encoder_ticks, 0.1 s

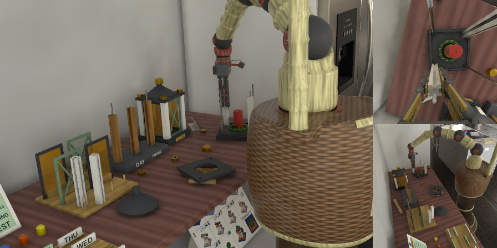R joints 39 61 15 50 0 53 -64, 641 -498 134, 0 0 -100, -42 91 0, 22. Torso joints 425. Base. Camera -476 1175 697, 60 -74 -31, -79 -61 -7
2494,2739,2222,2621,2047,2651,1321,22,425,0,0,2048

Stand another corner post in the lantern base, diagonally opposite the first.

2494,2742,2222,2620,2047,2650,1322,35,425,0,0,2048
